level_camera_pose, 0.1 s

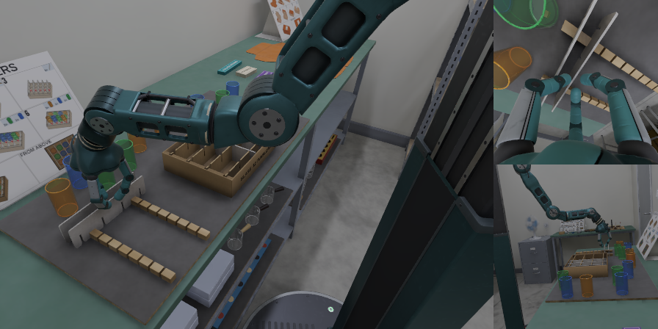R -276 491 506, 0 100 0, 88 0 -47, 18, tips 0 -18 153, 15 9 153, -15 9 152. Base. Camera 569, 3 61 79, 100 -5 0
R431623376500600500588500453018t500500500i500500500m500500500 B500500500

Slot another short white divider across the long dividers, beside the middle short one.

R431625377500600500588500453015t500503500i497498500m502499501
